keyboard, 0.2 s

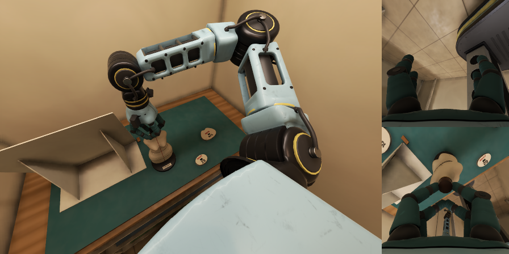R -141 358 267, 0 100 -1, 99 0 -11, 17, tips 18 -16 130, 19 17 130, -19 5 126, -19 -5 126. L -108 975 -375, 39 90 -20, 8 19 98, 112, tips 19 66 131, 19 -66 131, -19 -66 131, -19 66 131. Base. Head -46 50. Camera 1479, 0 77 64, 100 0 0

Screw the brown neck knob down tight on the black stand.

R> r1 e1 x15
